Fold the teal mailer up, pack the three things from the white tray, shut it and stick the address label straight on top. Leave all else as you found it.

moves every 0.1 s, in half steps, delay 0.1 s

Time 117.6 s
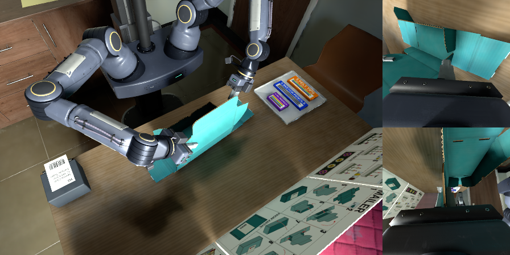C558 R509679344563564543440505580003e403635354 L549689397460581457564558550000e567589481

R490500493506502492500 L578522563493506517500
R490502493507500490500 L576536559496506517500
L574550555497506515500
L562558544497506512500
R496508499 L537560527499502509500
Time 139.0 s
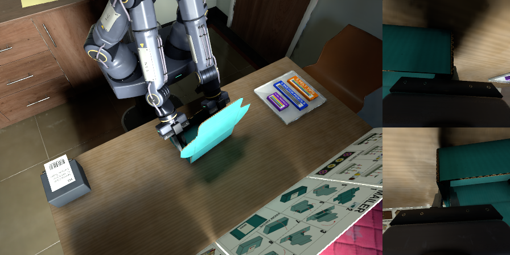C558 R499702351536582455579499562014e468583409 L541710385535583455578501562009e500588430

R498490499
R498490499498500503490
R498492499
R497494501
R497496501498502499496
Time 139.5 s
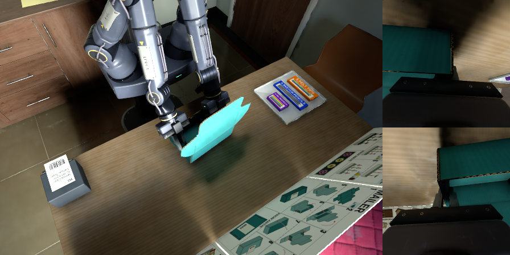C558 R499701351535582455579500562009e467582411 L541710385534582454578502562009e501588430

hold
hold
hold
hold
hold
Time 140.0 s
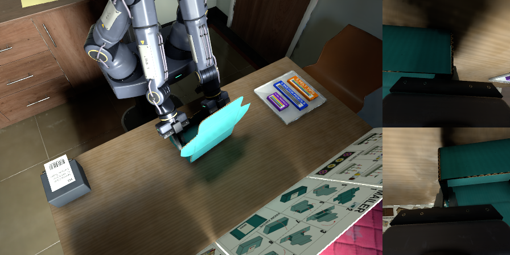C558 R499701351535582454579501561009e468583412 L541710385535582454578502562009e501588430

hold
R501508503501500498500
R501520503 L499504504502502497510
R499526502 L501504503501502498507
R499528502
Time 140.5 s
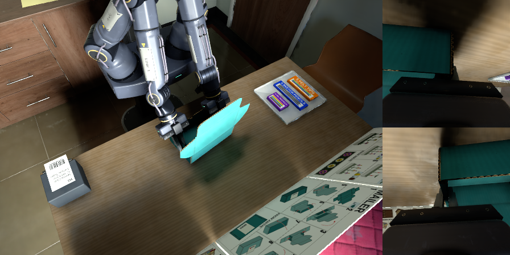C558 R499703351536581454579500562010e470584410 L541710385535583456578500562010e500588430

R499536502 L499502502
R498536503502500501500
R498528503
Le509502497
Le517502497
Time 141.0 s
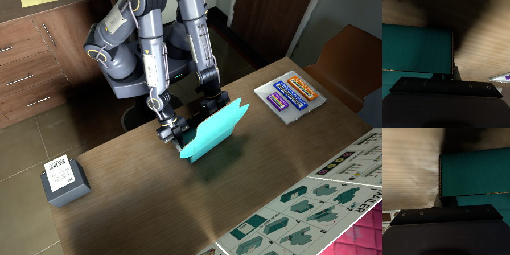C558 R499708351536581455578500562009e474588408 L541710385535582455579500562016e501588430

R498518503 L501508503
R498524503 L501514503
R499526502 L501518503
R497526501 L501522503
R497526501 L501522503
